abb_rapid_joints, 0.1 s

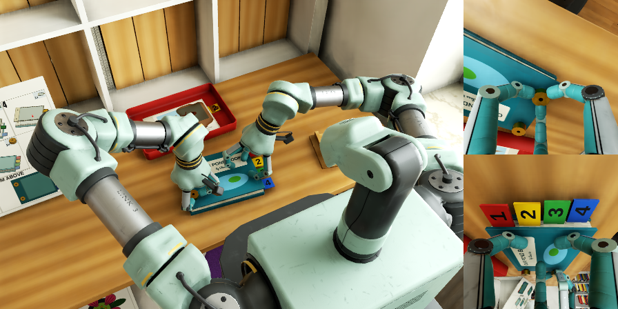R joints 74 35 -81 112 -124 84 88, 461 -46 40, 6 40 -91, -80 56 20, 46, tips 0 -31 133, 27 15 132, -26 15 133. L joints 110 22 -127 114 -102 66 -154, 434 102 36, 0 -1 -100, -77 63 -1, 21, tips 0 19 131, 16 -9 131, -16 -9 132. Torso joints 279. Base. Camera -170 299 977, 56 -28 -78, -45 -89 0
T_ROB_R: MoveAbsJ [73.9,35.0,-80.6,112.4,-124.3,84.2,88.2], vmax, fine, tool0;
T_ROB_R: g_MoveTo 45.5;
T_ROB_R: Set_thumb [0.0,-30.6,133.0];
T_ROB_R: Set_index [27.0,15.5,132.5];
T_ROB_R: Set_middle [-26.4,15.2,132.8];
T_ROB_L: MoveAbsJ [109.5,22.4,-126.6,113.8,-101.9,66.4,-153.6], vmax, fine, tool0;
T_ROB_L: g_MoveTo 21.1;
T_ROB_L: Set_thumb [0.0,18.9,131.3];
T_ROB_L: Set_index [16.0,-9.3,131.4];
T_ROB_L: Set_middle [-16.0,-9.0,131.6];
Set_torso [278.8];
Set_base [0.0,0.0,0.0];

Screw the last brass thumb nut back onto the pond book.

T_ROB_R: MoveAbsJ [73.3,35.1,-80.7,112.3,-124.4,83.8,88.3], vmax, fine, tool0;
T_ROB_R: g_MoveTo 50.4;
T_ROB_R: Set_thumb [0.0,-32.3,134.5];
T_ROB_R: Set_index [33.8,15.6,135.6];
T_ROB_R: Set_middle [-26.4,15.3,132.9];
T_ROB_L: MoveAbsJ [109.5,22.5,-126.4,113.5,-101.8,66.7,-151.6], vmax, fine, tool0;
T_ROB_L: g_MoveTo 7.2;
T_ROB_L: Set_thumb [0.0,18.9,130.3];
T_ROB_L: Set_index [15.0,-9.3,131.4];
T_ROB_L: Set_middle [-15.0,-9.0,131.6];
